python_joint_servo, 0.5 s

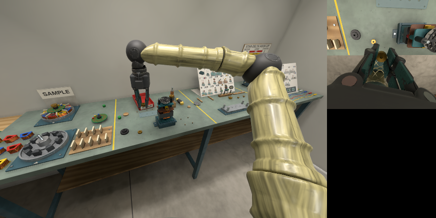R joints 120 36 84 108 117 95 -95, 637 -55 199, 1 0 -100, -24 -97 0, 23. Torso joints 428. Base. Head -15 33. Camera 136 -24 477, 81 -22 -54, -27 -96 0
arm.servo_j([2.100, 0.624, 1.474, 1.878, 2.036, 1.650, -1.653])
arm.gripper.move(0.023)
torso.move(0.428)
base.move(0.000, 0.000, 0.000)
head.move(-0.270, 0.575)

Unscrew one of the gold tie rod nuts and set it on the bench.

arm.servo_j([2.088, 0.501, 1.332, 1.985, 1.991, 1.418, -0.779])
arm.gripper.move(0.000)
head.move(-0.272, 0.575)
